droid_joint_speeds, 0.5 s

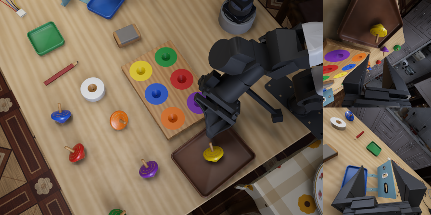R joints -52 -80 168 40 43 103, 264 -311 131, 91 2 -41, 32 -67 67, 75. L joints 38 -29 143 27 110 -33, 310 210 93, 68 -9 -73, 67 47 57, 40. Camera 534 305 813, -22 -27 -94, -76 65 -1

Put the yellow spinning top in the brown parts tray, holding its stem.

[0.00, 0.00, 0.00, 0.00, 0.00, 0.00, 0.00, 0.14, -0.02, -0.33, 0.34, 0.08, 0.11, 0.47]
